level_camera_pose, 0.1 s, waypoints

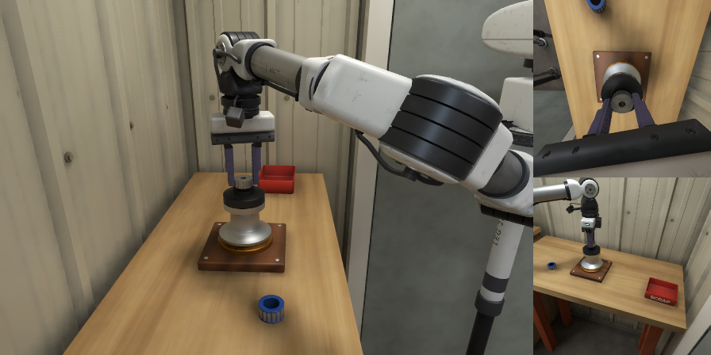R -47 244 645, -1 100 1, -98 0 -18, 35. Camera 1249, 0 35 94, 100 1 0
R488561411499600501402500482035

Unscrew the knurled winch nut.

R488561411499600501400499497045
